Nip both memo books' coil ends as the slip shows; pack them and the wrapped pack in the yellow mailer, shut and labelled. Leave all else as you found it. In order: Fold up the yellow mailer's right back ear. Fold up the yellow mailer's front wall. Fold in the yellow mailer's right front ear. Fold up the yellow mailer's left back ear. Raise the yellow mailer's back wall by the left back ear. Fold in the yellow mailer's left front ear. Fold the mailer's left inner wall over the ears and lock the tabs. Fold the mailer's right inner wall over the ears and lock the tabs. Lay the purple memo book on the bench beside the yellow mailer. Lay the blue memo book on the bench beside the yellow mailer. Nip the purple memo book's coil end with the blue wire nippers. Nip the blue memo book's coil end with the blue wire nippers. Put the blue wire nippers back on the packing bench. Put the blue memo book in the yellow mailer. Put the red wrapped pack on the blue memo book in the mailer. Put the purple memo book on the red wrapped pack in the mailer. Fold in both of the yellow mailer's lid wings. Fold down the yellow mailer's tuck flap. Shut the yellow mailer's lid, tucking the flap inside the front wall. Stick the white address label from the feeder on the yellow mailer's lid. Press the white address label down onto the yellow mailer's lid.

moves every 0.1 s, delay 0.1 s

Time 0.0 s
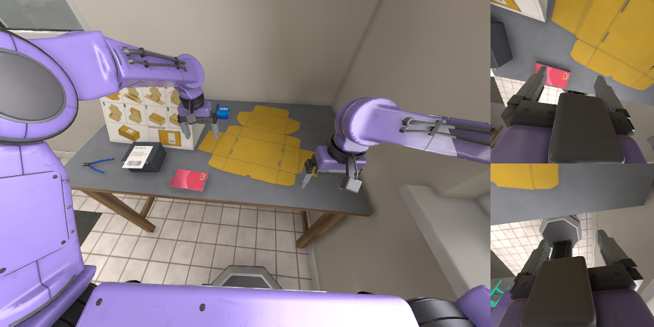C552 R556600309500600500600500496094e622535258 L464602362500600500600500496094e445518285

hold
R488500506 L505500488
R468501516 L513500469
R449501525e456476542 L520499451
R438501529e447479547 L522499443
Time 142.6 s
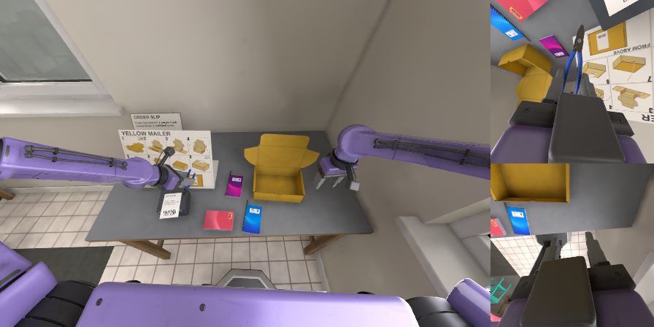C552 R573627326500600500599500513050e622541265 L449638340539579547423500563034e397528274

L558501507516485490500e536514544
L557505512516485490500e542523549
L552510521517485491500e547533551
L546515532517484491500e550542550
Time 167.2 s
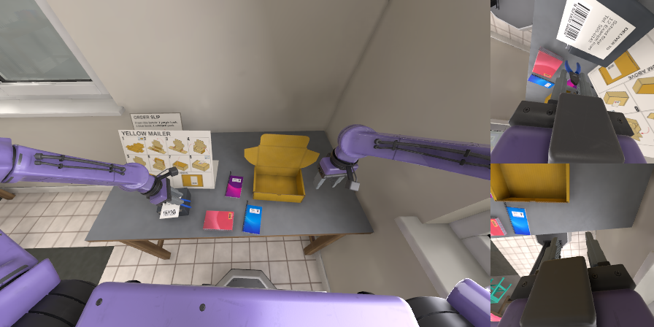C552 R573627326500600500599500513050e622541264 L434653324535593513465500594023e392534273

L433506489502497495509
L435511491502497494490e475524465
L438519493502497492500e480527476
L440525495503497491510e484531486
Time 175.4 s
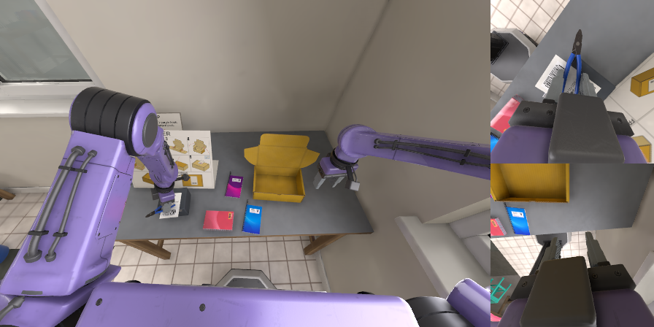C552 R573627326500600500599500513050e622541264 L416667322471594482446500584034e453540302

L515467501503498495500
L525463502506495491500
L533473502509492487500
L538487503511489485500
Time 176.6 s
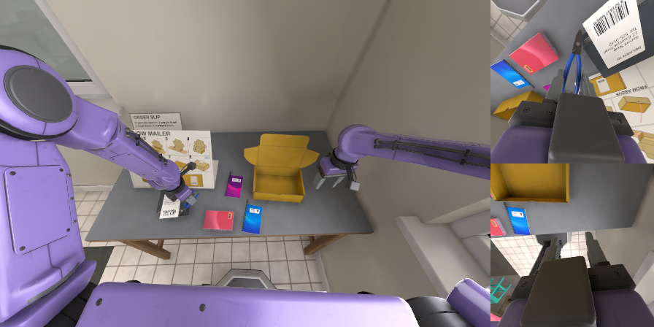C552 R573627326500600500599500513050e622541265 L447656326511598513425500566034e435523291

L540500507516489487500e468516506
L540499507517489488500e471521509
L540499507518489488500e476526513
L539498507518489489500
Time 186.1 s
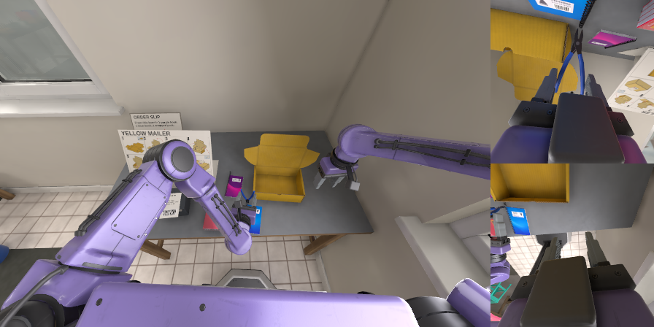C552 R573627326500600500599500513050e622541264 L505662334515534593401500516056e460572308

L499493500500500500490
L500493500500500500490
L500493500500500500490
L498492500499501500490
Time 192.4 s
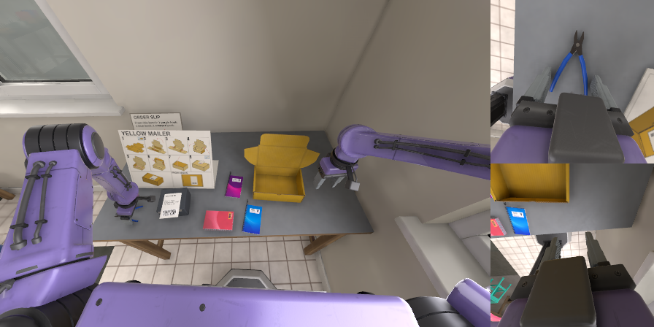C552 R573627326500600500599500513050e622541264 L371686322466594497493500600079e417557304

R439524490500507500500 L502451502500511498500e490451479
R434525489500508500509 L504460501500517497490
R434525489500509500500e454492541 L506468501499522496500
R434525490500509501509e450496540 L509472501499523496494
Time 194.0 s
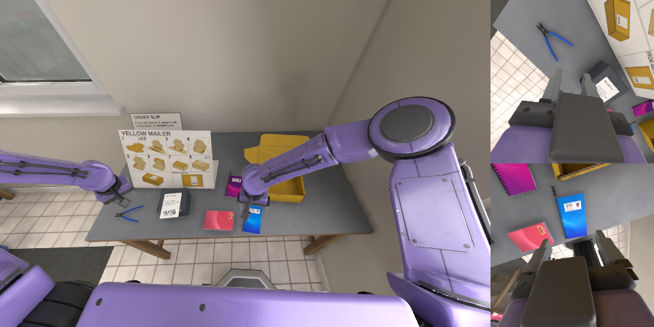C552 R510657316500600500599500485087e568543300 L389648322488598514577500563041e397524268

L522480499496524498500e488501478
L522480499496524498495e495497484
L523480498496524498500e505491492
L523479499496523499500e507491494
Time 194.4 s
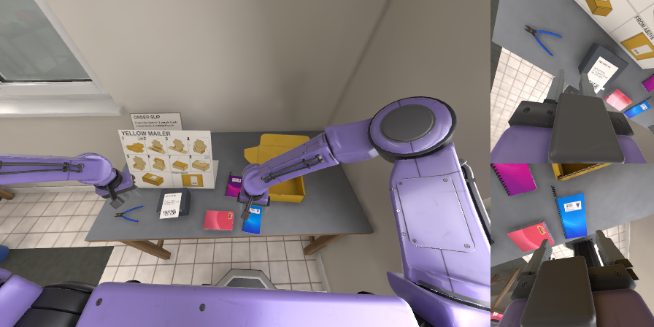C552 R510657316500600500599500485087e569543300 L397641322494599512592500539032e393524260

L523480498495523499500
R500500500 L522480498495524499500
L522480498495524499500e501497493
L521480498496524499497e509491498
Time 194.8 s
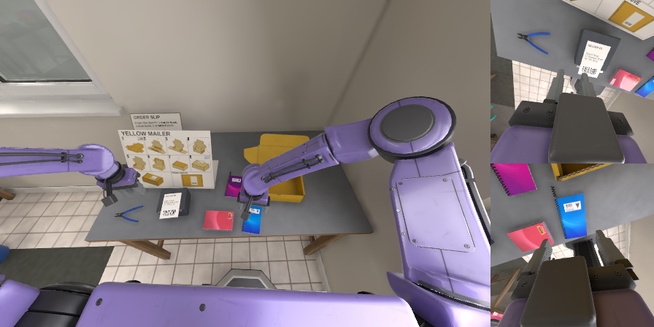C552 R510657316500600500599500485087e568543299 L404634321498600508599501512032e393521257

L522480498496524500497e518485502
L523479499496523501500e523483503
L526476498496521501500e533478504
L526475498496518501500e544474504
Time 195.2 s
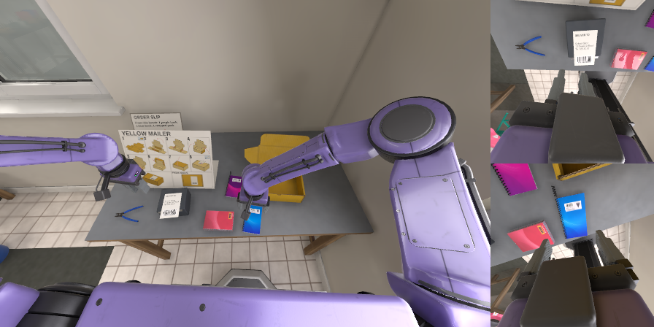C552 R510657316500600500599500485087e568543300 L412627321500600504599500484029e398517257

L520481499498512500500e538478503
hold
hold
hold
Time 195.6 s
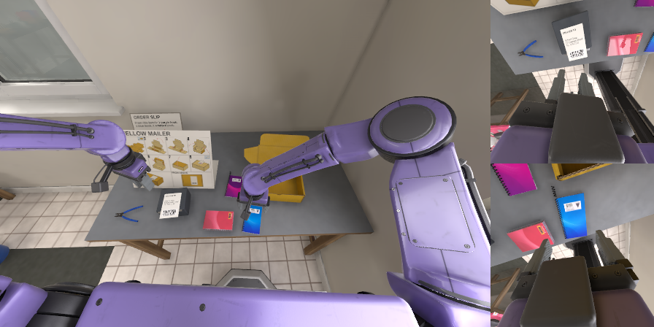C552 R510657316500600500599500485087e568543300 L418620321499600501595501467029e410510258

hold
hold
hold
R502500500
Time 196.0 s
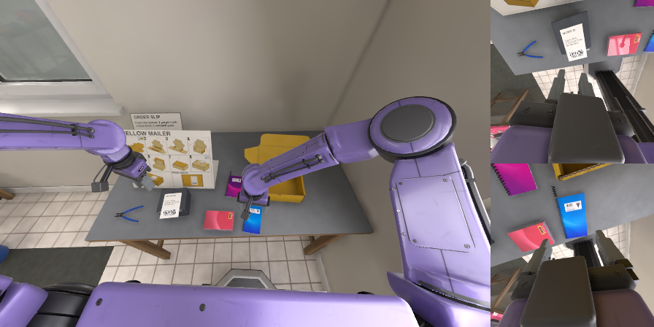C552 R510657316500600500599500485087e569543299 L419620320500600501595500467029e411510258

R502500500
hold
hold
hold
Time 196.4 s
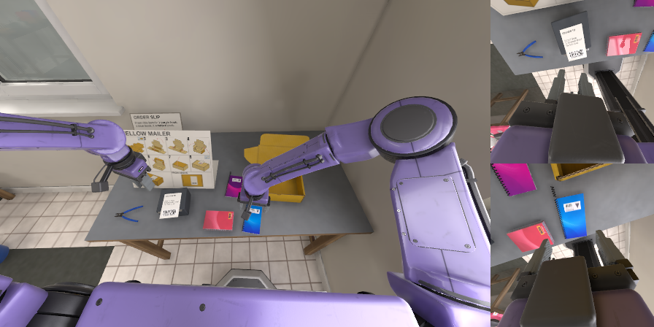C552 R510657316500600500599500485087e568543299 L419620320500600501595500467029e410510258

hold
R500502500 L500502500
R500508500e501509500 L500508500e500509500
R500518500e501518500 L500518500e500518501
R500527500e500526500 L500527500e500526501
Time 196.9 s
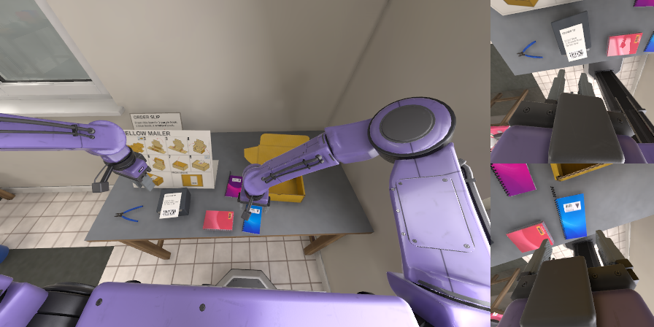C552 R510658316500600500599500485087e568543300 L419621321500600501595500467029e410509258

R500531500e499529501 L500531500e500528503
R500531500e498528501 L500530500e500527503
R500525500e500525500 L500525500e500525500
R500516500e502519498 L500516500e501521496
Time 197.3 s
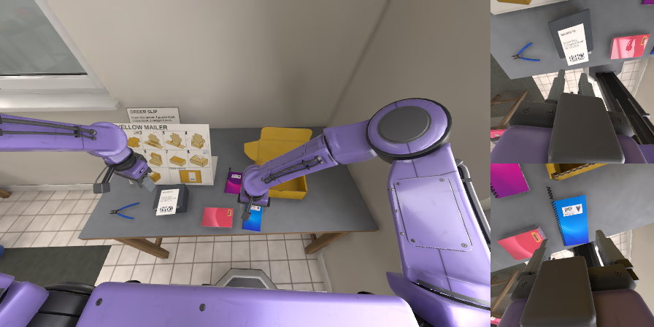C552 R510659316500600500599500485087e568543300 L419622320500600500595500467029e410509259

Le501513496
hold
hold
hold
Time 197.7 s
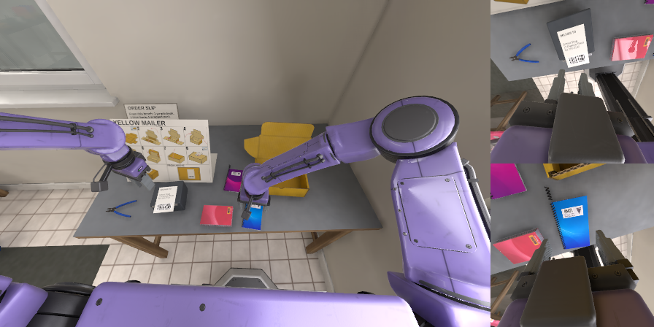C552 R510657316500600500599500485087e569543299 L419620321500600501595500467029e411510257

hold
R501520499
R503537498
R503545498e487528511
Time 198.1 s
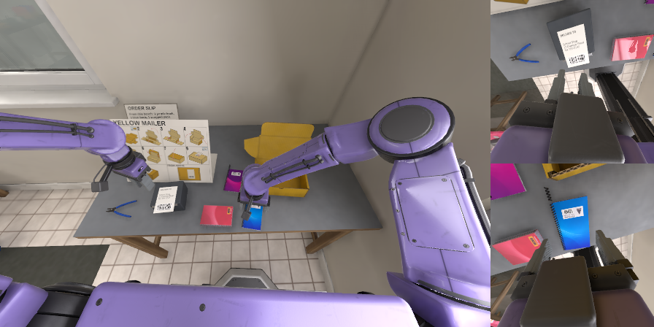C552 R510660316500600500599500485087e568544300 L419620321500600501595500467029e411510258

R502537500
R501523500
hold
hold
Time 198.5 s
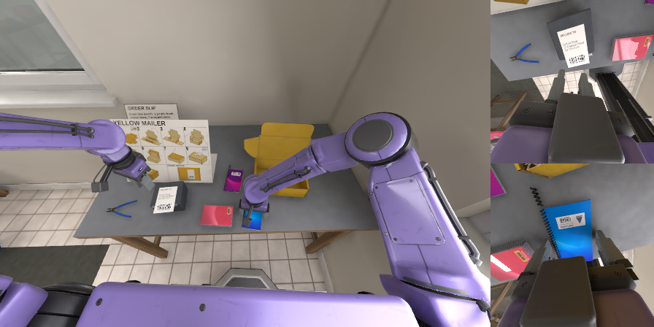C552 R511672315500600500599500485087e564552303 L419620320500600501595500467029e411510257

R500500500500501500493
hold
hold
hold
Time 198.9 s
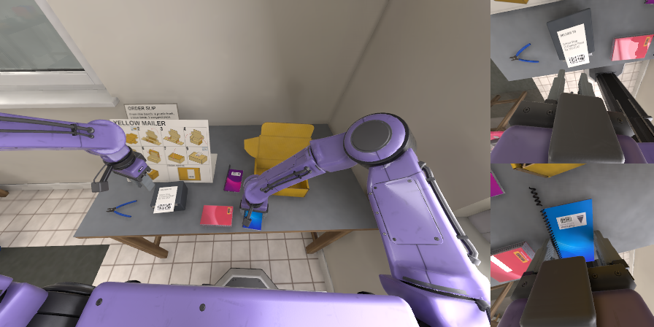C552 R511672316500600500599500484080e564553303 L419620321500600501595500467029e411510258

R500500499500500500492
hold
hold
hold
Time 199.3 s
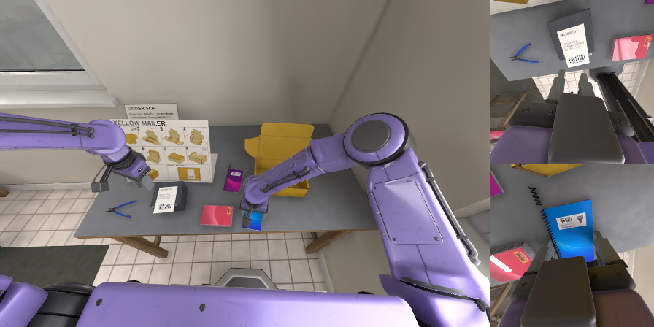C552 R511672315500600500599500484078e564553303 L419620321500600501595500467029e411510258

R500483500500495500493
R500467500500490500504e515482494
R500457501500484500500e521478492
R500460500500480500500e521483492
R501464500500477500500e520487493
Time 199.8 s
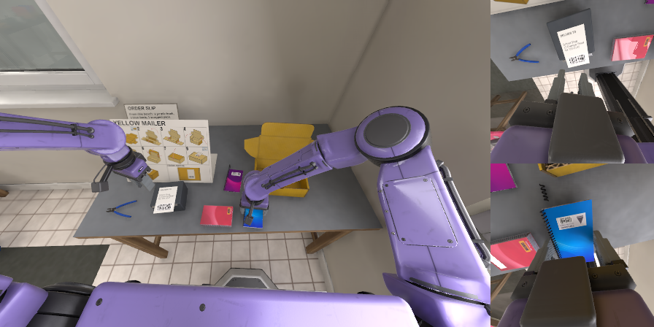C552 R511664316500600500600500493078e568548301 L419620320500600501595500467029e411510258

R501466501500477500500
R504467505500477500500
R507469508500477500500
R512473514500477500500
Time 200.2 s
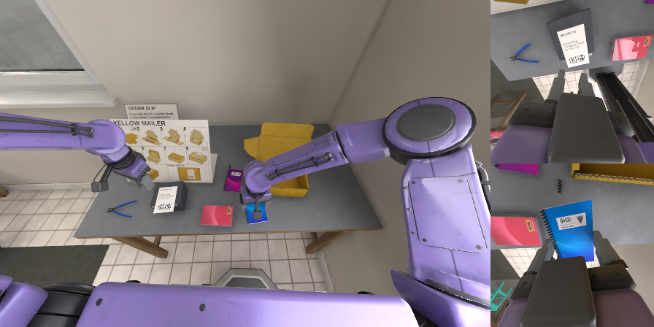C552 R512652316500600500598500520078e574543299 L419620321500600501595500467029e411510258

R516479518500477500500e525505496
R520486523500477499500
R522492525500477499500
R523496526500477499500
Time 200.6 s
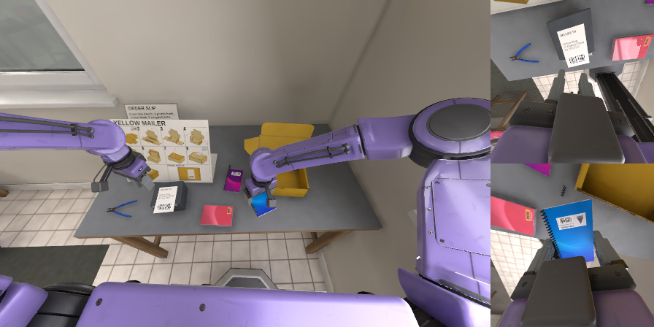C552 R516644322499600500589501546078e583543297 L419620321500600501595500467029e411510258

R522498526500477500500
R522498526500476500500
R522497526500476500500e518516499
R523498526500477500500
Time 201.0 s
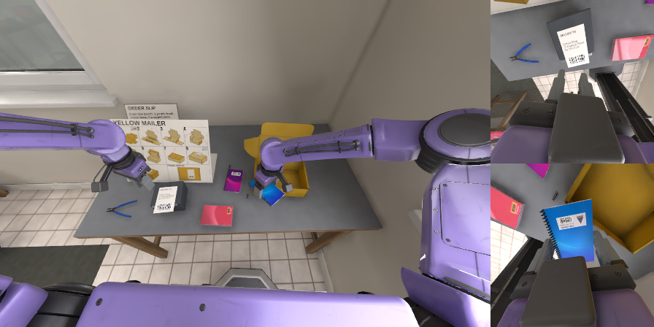C552 R524642331500600500572501569078e590547296 L419620321500600501595500467029e411510258

R523498526500477500500
R523498526500477500500
R523498526501477499500
R522499526501477500500
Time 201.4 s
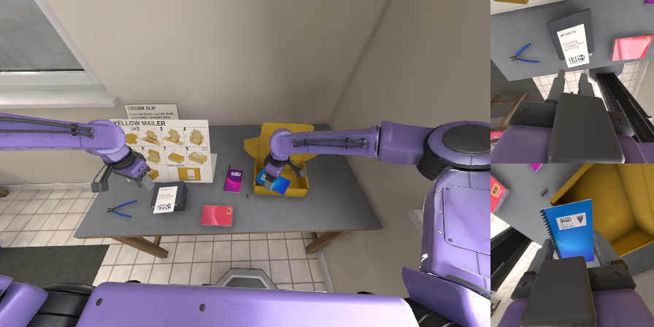C552 R531642339499600499551501586078e595552296 L419620320500600501595500467029e410510258

R522501526501477500500e508515500
R521507525500477500500e506520502
R519515523500478499500
R515529520500482499500
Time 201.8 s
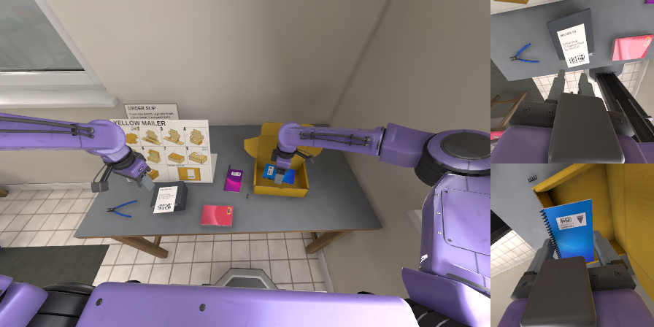C552 R539642348499600499525501597078e598557296 L419620321500600501595500467029e411510258

R510543516501487500500
R506556512
R503561508e490536508
R501549504
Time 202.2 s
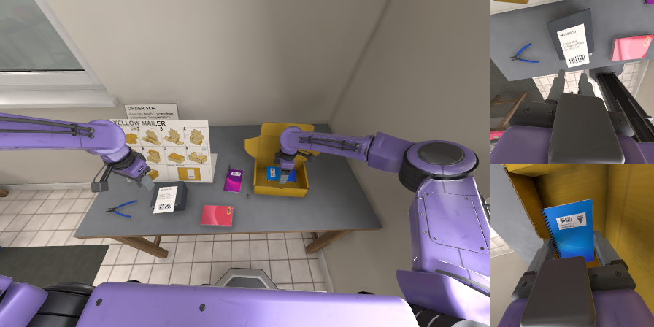C552 R543655354500600499508501600078e596566298 L419620321500600501595500467029e411510258

R500533501
R499519500
R500514499500500500510
R500510499500500500505 L500500499
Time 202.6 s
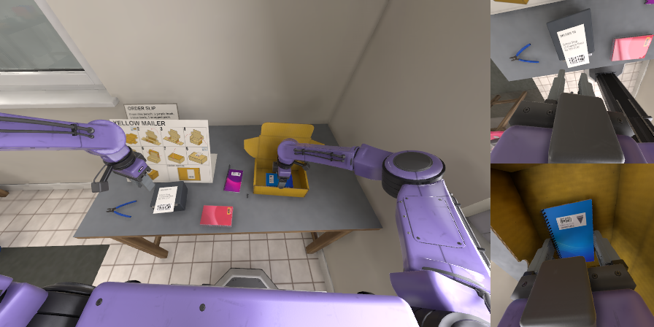C552 R543668355500600500507500600078e593574300 L419620320500600501595500467029e411510258

R500505500500500500506
hold
hold
hold
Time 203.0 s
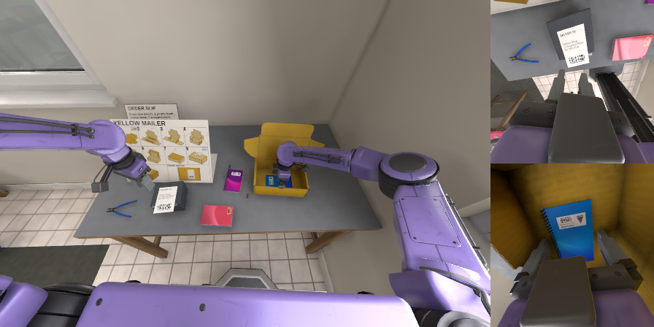C552 R543671355500600500507500600094e592576300 L419620320500600501595500467029e411510258

R500500500
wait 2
R500477500
R499454499e512475494
R496434498e513465493
R490435493e508466494
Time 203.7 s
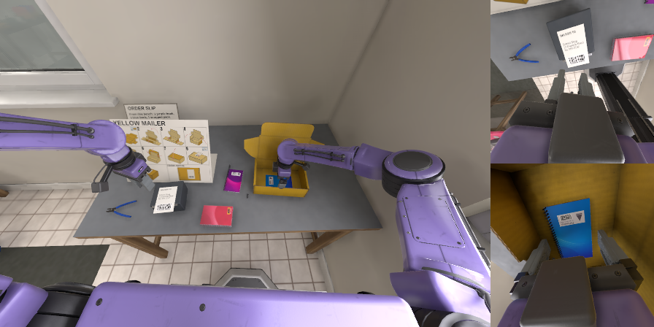C552 R543665355500600500507500600094e594572299 L419620320500600500595500467029e411510257

R474452484500499500500e498472498
R457474475e488482503
R444493467499498500500
R440500465499498500500
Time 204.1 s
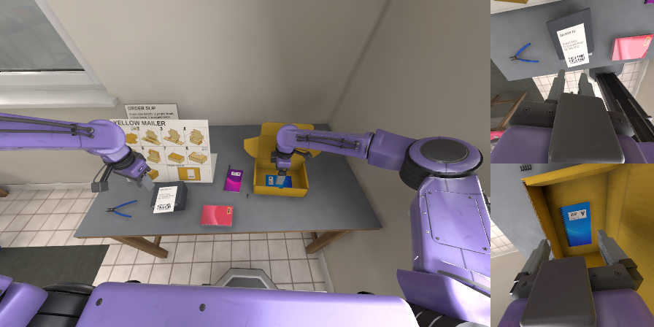C552 R536647351500600500506500600094e594562299 L419620320500600501595500467029e410510258

R439504464499498500500
R440505463500498500500e463498511
R440505464500498500500
R440504464500498500500
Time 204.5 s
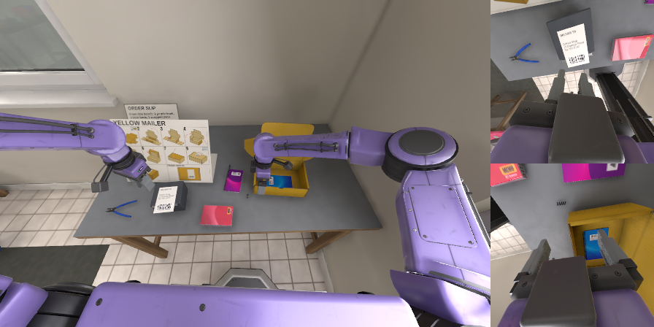C552 R516648339500600500504500600094e583560302 L419620320500600501595500467029e411510258

R440504464500498501500e455501507
R439504464500498501500e454501504
R439504464500498501500e453504502
R441506465500498500500e450505499
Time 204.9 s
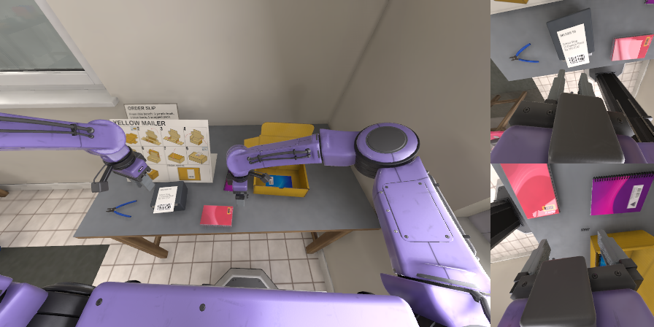C552 R496650327500600500502500600094e569560304 L419620320500600501595500467029e411510257

R445514467500498500500e451513498
R452521472
R468519481500499501500
hold
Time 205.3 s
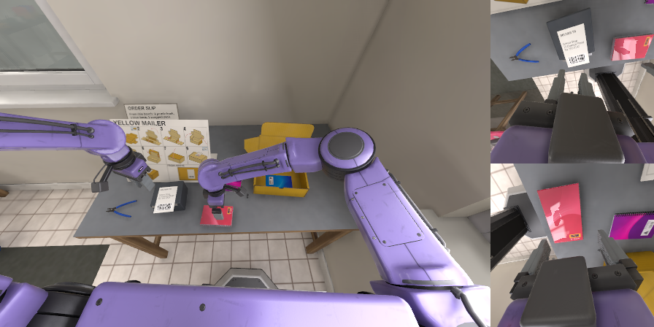C552 R476654316501600500500500600094e552563304 L419620320500600501595500467029e411510258

hold
hold
hold
R500500500
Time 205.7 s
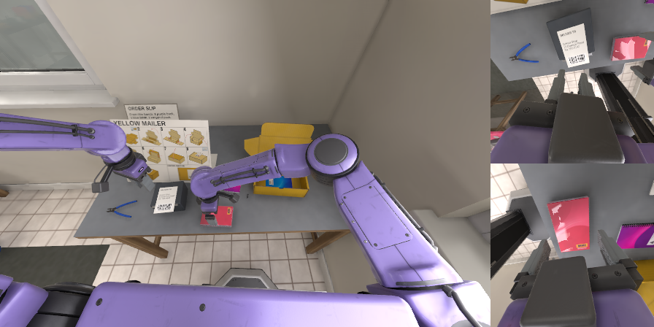C552 R472657313500600500500500600094e548565303 L419621320500600501595500467029e411510258

hold
hold
R500500500
R500510501500501500500
